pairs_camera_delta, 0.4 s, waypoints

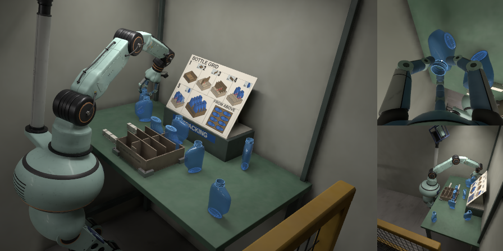R -243 -192 1917, -49 72 49, 14 62 -77, 29, tips 0 -21 146, 19 11 146, -21 13 146. Base. Camera 805, 10 -90 -43

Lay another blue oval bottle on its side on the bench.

position x=+31 y=-55 z=-35 rotation rx=+6.8 ry=-14.6 rz=-7.7 grip=-16 thumb thumb_x=+0 thumb_y=+6 thumb_z=-3 index index_x=-7 index_y=-4 index_z=-3 middle middle_x=+8 middle_y=-6 middle_z=-4 | base forward=+0 left=+0 turn_left=+0.0
